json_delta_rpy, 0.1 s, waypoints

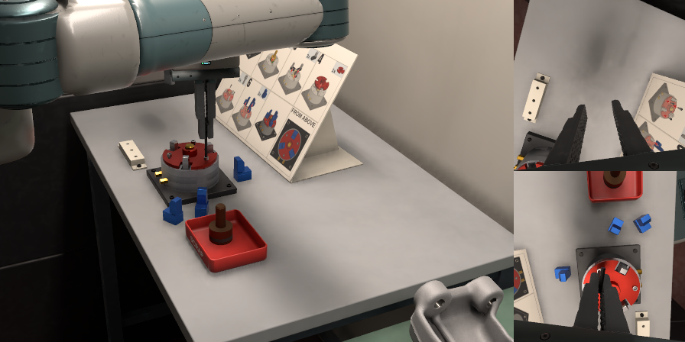R 531 105 137, 0 0 -100, -91 41 0, 4. L 629 379 148, 0 0 -100, 95 30 0, 39. Base. Camera -148 -961 735, 53 70 -48, 80 -60 1

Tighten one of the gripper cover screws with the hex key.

{"right": {"position": {"x": 0.0, "y": 0.3, "z": -0.4}, "rotation": {"roll": 0.0, "pitch": 0.0, "yaw": -58.3}, "grip": 0.00}, "left": {"position": {"x": -0.1, "y": 0.0, "z": 0.1}, "rotation": {"roll": 0.2, "pitch": 0.2, "yaw": 0.8}}}
